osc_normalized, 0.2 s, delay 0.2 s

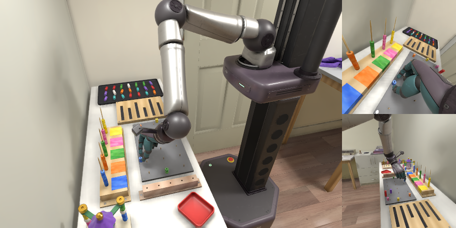R 556 140 32, 34 3 -94, 10 -100 0, 12, tips 15 28 125, 15 66 126, 6 44 75, -10 40 66, -22 39 59. Base. Camera 614 699 611, -23 -78 -59, -96 29 -1

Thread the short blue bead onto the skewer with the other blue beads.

[0.006, 0.000, -0.028, 0.000, 0.000, 0.000, 0.76, 0.000, 0.000, 0.000, 0.000, 0.000, 0.000, 0.000, 0.000, 0.000, 0.000, 0.000, 0.000, 0.000, 0.000, 0.000, 0.000, 0.000, 0.000]
